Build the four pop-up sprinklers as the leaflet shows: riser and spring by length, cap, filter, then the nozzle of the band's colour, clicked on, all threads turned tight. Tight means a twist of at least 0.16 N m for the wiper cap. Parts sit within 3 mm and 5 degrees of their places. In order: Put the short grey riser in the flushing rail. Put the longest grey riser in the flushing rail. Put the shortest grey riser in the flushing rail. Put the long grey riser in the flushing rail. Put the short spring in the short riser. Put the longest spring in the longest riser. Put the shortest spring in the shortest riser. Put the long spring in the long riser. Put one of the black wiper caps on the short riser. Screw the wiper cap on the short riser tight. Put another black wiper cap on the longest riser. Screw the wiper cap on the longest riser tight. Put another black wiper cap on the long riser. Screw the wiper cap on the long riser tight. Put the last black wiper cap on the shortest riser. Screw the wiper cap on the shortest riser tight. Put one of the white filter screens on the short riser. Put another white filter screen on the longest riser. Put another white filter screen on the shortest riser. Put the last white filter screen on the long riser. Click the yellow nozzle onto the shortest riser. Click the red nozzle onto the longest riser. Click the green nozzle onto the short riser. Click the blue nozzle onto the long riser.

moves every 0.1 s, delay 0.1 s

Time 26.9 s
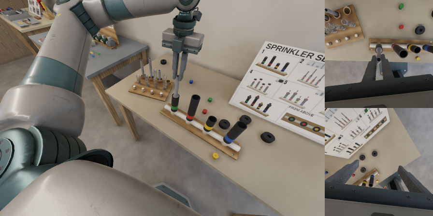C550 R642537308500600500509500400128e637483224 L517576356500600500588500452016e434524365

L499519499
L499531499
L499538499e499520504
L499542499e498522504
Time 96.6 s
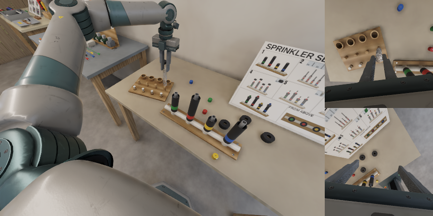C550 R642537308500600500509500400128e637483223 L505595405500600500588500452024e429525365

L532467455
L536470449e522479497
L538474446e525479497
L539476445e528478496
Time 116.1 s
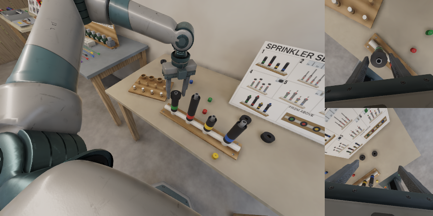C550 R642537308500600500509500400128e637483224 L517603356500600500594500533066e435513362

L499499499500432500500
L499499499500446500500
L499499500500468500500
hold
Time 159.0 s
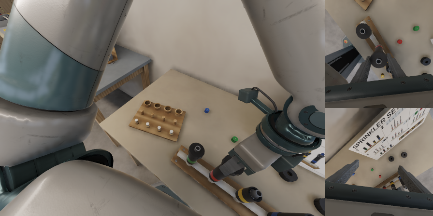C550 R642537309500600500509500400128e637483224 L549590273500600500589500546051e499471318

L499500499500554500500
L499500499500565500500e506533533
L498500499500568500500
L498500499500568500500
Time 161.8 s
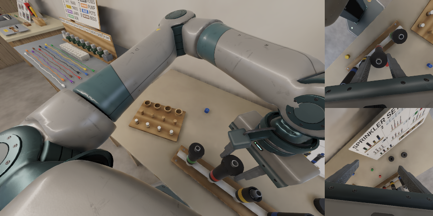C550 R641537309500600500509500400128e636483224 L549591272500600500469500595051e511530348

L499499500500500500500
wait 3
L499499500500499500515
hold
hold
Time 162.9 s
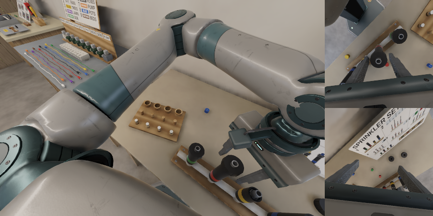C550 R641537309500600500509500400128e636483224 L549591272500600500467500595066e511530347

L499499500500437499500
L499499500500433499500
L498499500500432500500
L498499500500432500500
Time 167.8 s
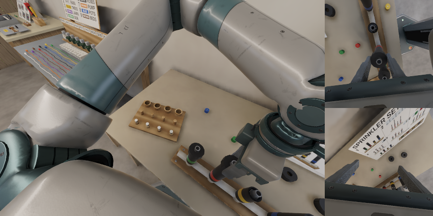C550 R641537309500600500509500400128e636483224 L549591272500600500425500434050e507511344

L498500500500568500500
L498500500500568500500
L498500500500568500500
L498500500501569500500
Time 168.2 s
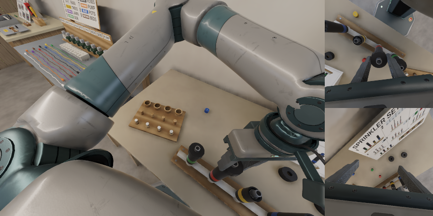C550 R641537309500600500509500400128e636483224 L549591272500600500400500510050e509520347

L498500500501568500500
L498500500500568500500
L499500500500560500500
L499500500500539500500
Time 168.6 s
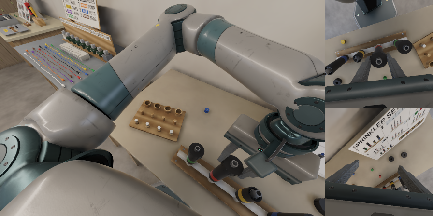C550 R641537309500600500509500400128e636483224 L549591272500600500439500579050e511528347

L499500500500519500500
hold
hold
hold
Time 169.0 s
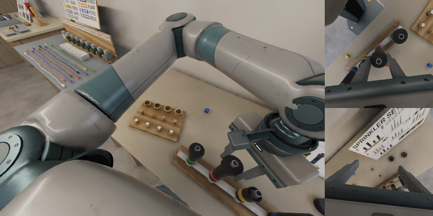C550 R641537309500600500509500400128e636483224 L549591272500600500470500595050e512531348

L499499500500500500516
hold
L498499499
hold
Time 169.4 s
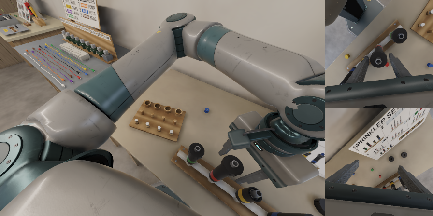C550 R641537309500600500509500400128e636483224 L549591272500600500470500595066e512531347

L498499499500491500500e498494500
L499499499500470500500
L499499500500450500500
L499500500500437500500
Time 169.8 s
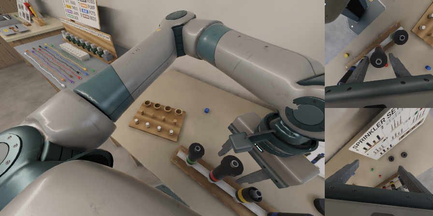C550 R641537309500600500509500400128e636483224 L549591272500600500459500591066e511529347

L498500499500433500500
L498499499500432500500
L498499499500432500500
L499499500500431500500
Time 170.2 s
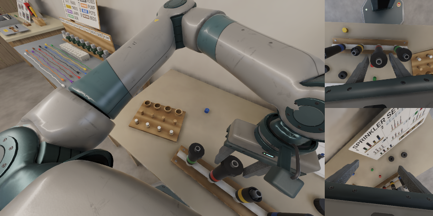C550 R641537309500600500509500400128e636483224 L549591272500600500407500538066e510523347

L499499500500431500500e493474495
L499499500500431500500
L498499499500432500500
L498499499500432500500
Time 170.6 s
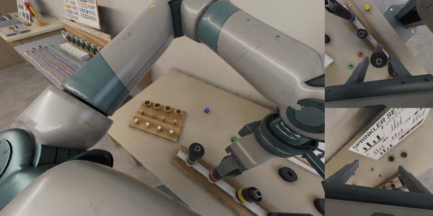C550 R641537309500600500509500400128e636483224 L549591272500600500409500458066e508514345

L498499500500432500500
L499499500500432500500
L499499499500432500500
L499499499500432500500e494472488
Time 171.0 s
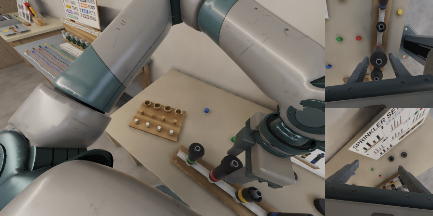C550 R641537309500600500509500400128e636483224 L549591272500600500468500405066e506505342

L498499499500432500500
L498499500500432500500
L498499500500432499500
L499499500500432499500e494471482
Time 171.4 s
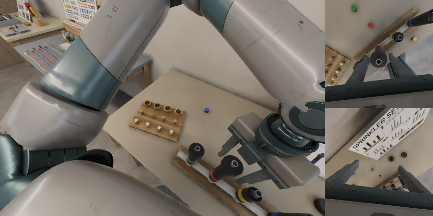C550 R641537309500600500509500400128e636483224 L549591272500600500547500412066e504495338

L499499499500431500500
L499499499500431500500
L499499499500432500500e494469475
L499499500500432499500
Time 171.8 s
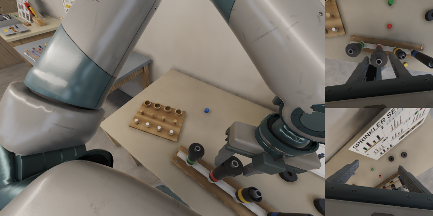C550 R641537309500600500509500400128e637483224 L549591272500600500597500474066e502485330

L498499500500440499500
L498499500500461499500
hold
hold
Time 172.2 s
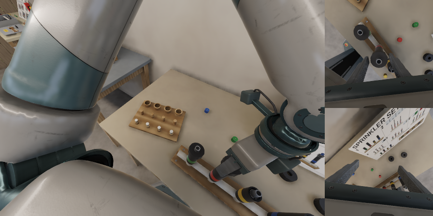C550 R641537309500600500509500400128e636483225 L549591272500600500590500543066e500475321

hold
L499499499500500500500
L499499499500500500478
hold
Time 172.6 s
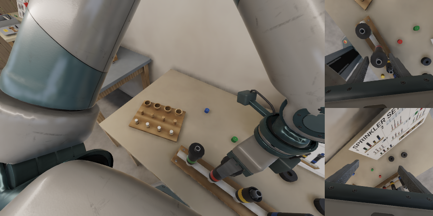C550 R641537309500600500509500400128e636483224 L549591272500600500589500546066e500474321

hold
hold
L498499499500508500500
L498499499500528500492
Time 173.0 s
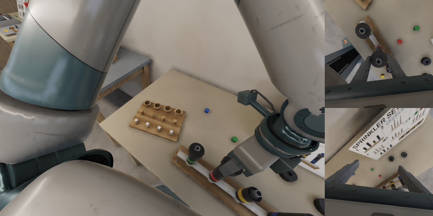C550 R641537309500600500509500400128e636483224 L549591272500600500589500546051e500474321

L498500499500548500500
L498500499500561500500e505531529
L498500499500565500500
L498500499500566500500
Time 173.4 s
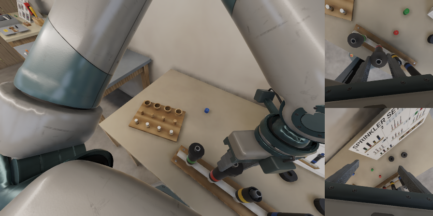C550 R641537309500600500509500400128e636483224 L549591272500600501600500494051e501481327

L498500499500566501500
L498500499500566501500e506533523
L498500499500566501500
L498500499500566501500
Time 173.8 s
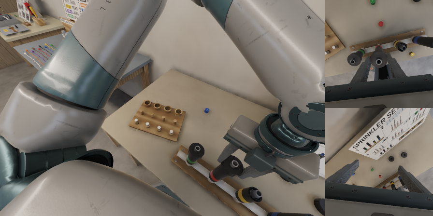C550 R641537309500600500509500400128e636483224 L549591272501600500559500419051e503494337

L498500499500566501500e506531517
L498500499500566501500
L498500499500566501500
L498500499500566500500
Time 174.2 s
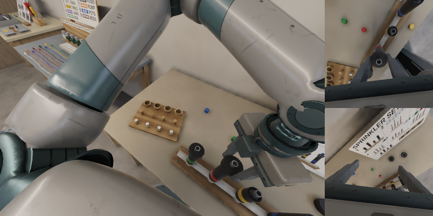C550 R641537309500600500509500400128e636483224 L549591272500600500494500400051e505501341

L498500499500566500500e505526510
L498500499500566500500
L498500499500566500500
L498500499500566500500
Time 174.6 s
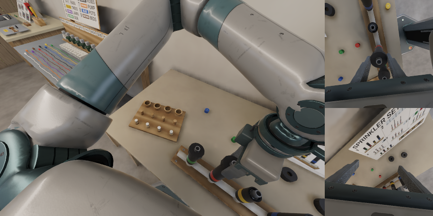C550 R641537309500600500509500400128e636483224 L549592272500600500425500434051e507510344

L498500499500566500500
L498500499500566500500
L498500499500566500500
L498500499500566500500
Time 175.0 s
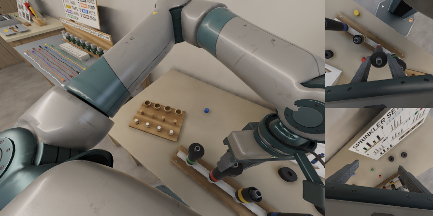C550 R641537309500600500509500400128e636483224 L549592272500600500400500506051e509519346

L498500499500566500500
L498500499500566500500
L498500499500566500500e504519501
L498500499500566500500
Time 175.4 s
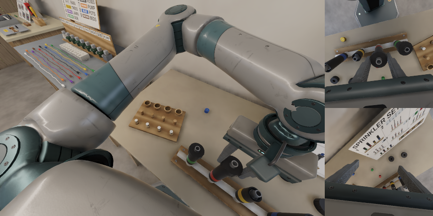C550 R641537309500600500509500400128e636483224 L549592272500600500434500575051e511527347

L498500499500562500500
L498500499500551500500
L498499499500540500500
L498499499500534500500
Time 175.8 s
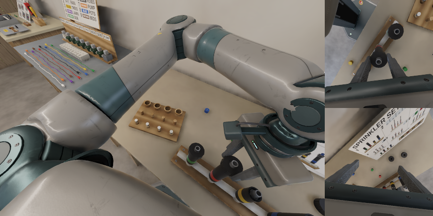C550 R641537309500600500509500400128e636483224 L549592272500600500497500600051e512533347

L498499499500531500500
L498499499500531500500
L498499499500528500500
L498499499500498500500
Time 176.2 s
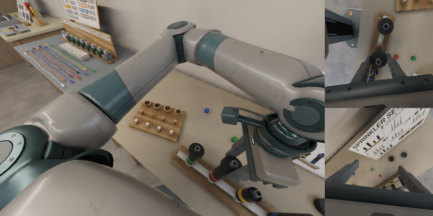C550 R641537309500600500509500400128e636483224 L549592272500600500533500594051e513536347

hold
hold
hold
hold
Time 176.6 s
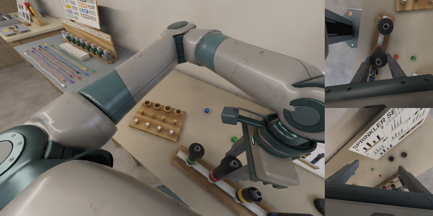C550 R641537309500600500509500400128e636483224 L549592272500600500529500596051e513536347

L499499499500498500515
hold
hold
hold
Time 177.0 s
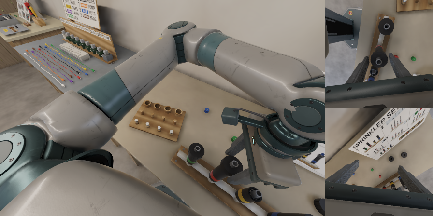C550 R641537309500600500509500400128e636483224 L549592272500600500527500596066e513536347

L499499500
L499489500
L498476500
L499467501
L499467504e490472502
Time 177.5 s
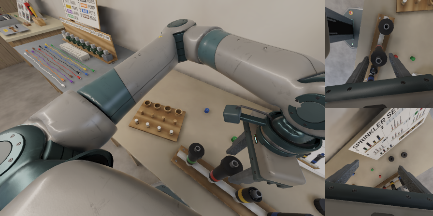C550 R641537309500600500509500400128e636483224 L549589272500600500527500596066e513534347

L502473517e480469507
L506479533e471479515
L510485548e467494520
L511490556e467507522
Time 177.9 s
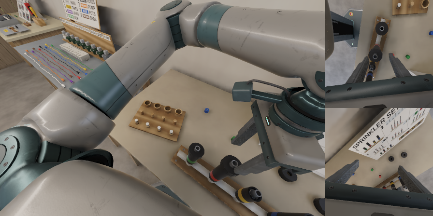C550 R641537309500600500509500400128e636483224 L550579277500600500527500596066e507524349

L511493553e472508518
L508495543
L505497526
hold
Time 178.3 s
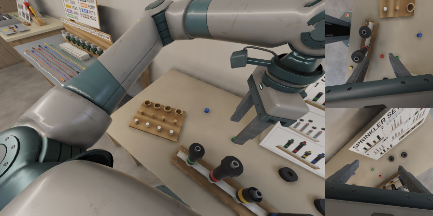C550 R641537309500600500509500400128e637483224 L555576295500600499527501596066e498526355

hold
hold
hold
L498499500
B498497500
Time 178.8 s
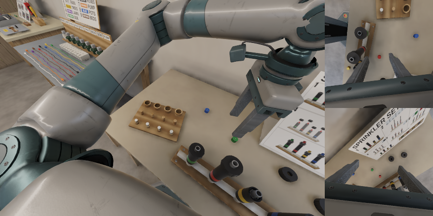C550 R641537308500600500509500400128e636483224 L555576298500600500527500596066e496526356

B494491500
B489483500
B484475500
B479468501
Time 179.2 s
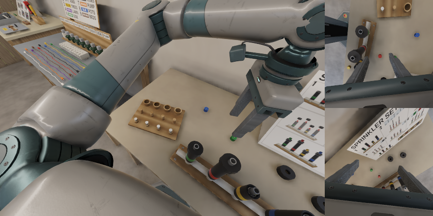C550 R642537308500600500509500400128e637483223 L556576298500600499527500596066e497526355

B475461501
B471455500
B468450500
B465446501
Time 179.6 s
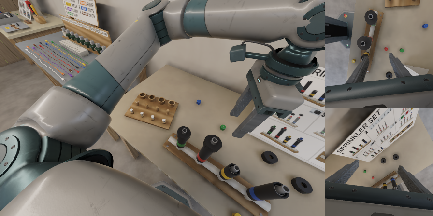C550 R642537308500600500509500400128e637483223 L555576298500600500527500596066e497526355

B463443501
B461441501
B461440501
B461440501
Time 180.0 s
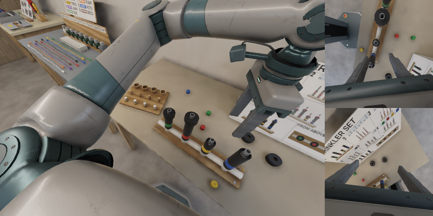C550 R642537308500600500509500400128e637483224 L555576298500600500527500596066e496526356

B461441500
B463443500
B465446501
B468450501
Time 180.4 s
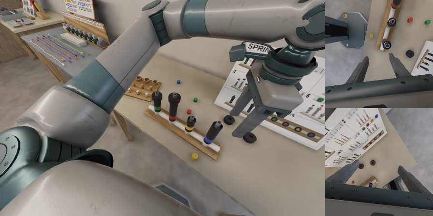C550 R641537309500600500509500400128e636483224 L555576298500600500527500596066e496526356

B471455501
B475461500
B478467500
B483474500
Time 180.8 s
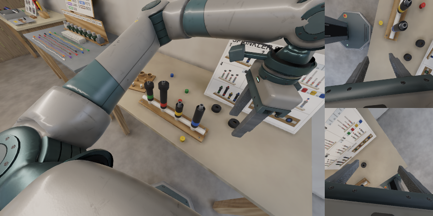C550 R641537309500600500509500400128e636483225 L555576299500600500527500596066e495526357

B488482500
B494490500
hold
hold
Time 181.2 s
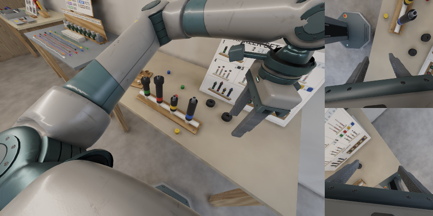C549 R641537309500600501509501400128e636483226 L555576299500600500527500596066e495526357

hold
hold
hold
hold
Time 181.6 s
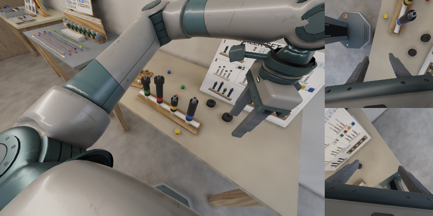C550 R641537309500600500509500400128e637483224 L555576298500600500527500596066e496526355

hold
hold
hold
hold
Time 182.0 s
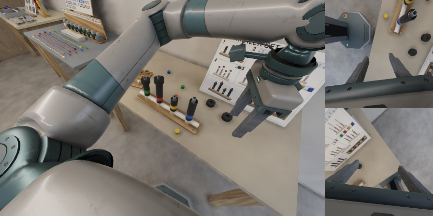C550 R641537309500600500509500400128e636483224 L555576298500600500527500596066e496526356

hold
L502505512500491500500
L505512526500481500512
L509521543500468500500
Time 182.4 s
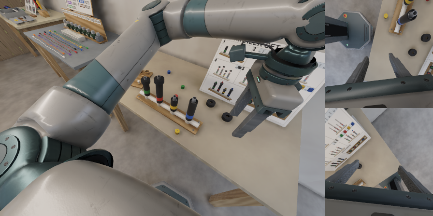C550 R641537309500600500509500400128e636483224 L556576299500600500525500597066e496526356

L512526553500461500500
L514529559500456500500
L514530560501455500500
L514530560501454499500e485515508
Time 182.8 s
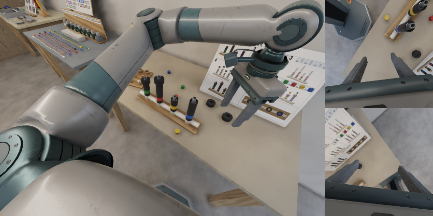C550 R641537309500600500509500400128e637483224 L560584315499600499483501599078e490532360

L514531560501454499500
L514532561501454499500
L514533561501455499500
L514534559501455500500
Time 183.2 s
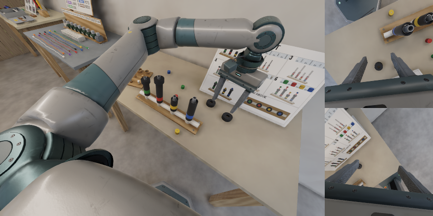C550 R641537308500600500509500400128e636483224 L565595336500600499434501575078e485537362

L514535558502454500500
L514537557502454500500e508520498
Re500501504 L514539555502454499500e512520496
L513543551501455499500e513522495
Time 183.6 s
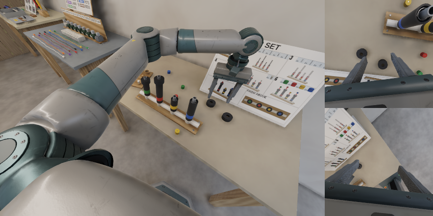C550 R641537308500600500509500400128e637483224 L571608356499600499405499530078e486545362

L511546545501457499500
L508543532501464499500
L505535518502474499500
L501523507502485499500
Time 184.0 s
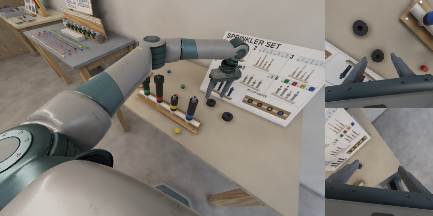C550 R641536308500600500509500400128e636482224 L575622372499600499402499480078e490551361

hold
hold
L499499500500500500500
hold
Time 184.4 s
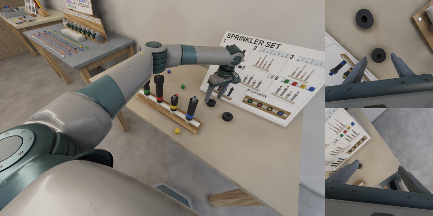C550 R641536308500600500509500400128e636482224 L575628374500600500406500467078e491555360

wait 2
L499499499
hold
L499504499
L499513499
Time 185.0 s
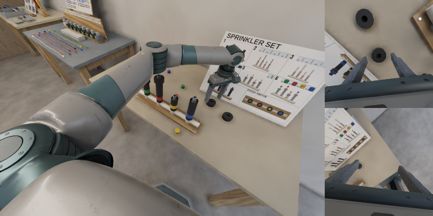C550 R641536308500600500509500400128e636482224 L575628374500600500406500467078e491555360

L499520498
L499523498
L499518499
hold
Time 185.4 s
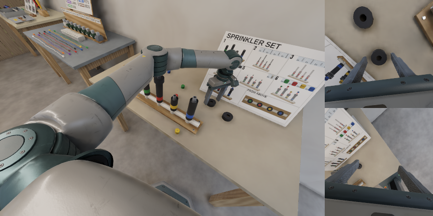C550 R641536308500600500509500400128e636482224 L576634374500600500406500467078e492558360

hold
hold
hold
L499499499500500500466
hold
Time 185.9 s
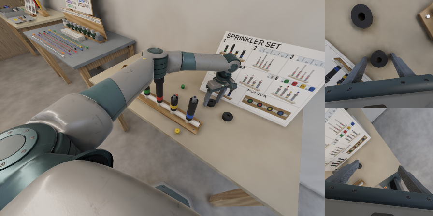C550 R641536308500600500509500400128e636482224 L576636374500600500406500467078e492560360

hold
hold
hold
L498499500500500499492
L498492500500499499500
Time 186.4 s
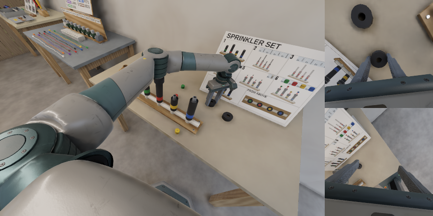C550 R641536308500600500509500400128e636482224 L576636374500600500406500467051e492560359

L498480499500498500500
L496467496500493500500
L491458491500487500500e494478505
L486456485500481500500e486475507
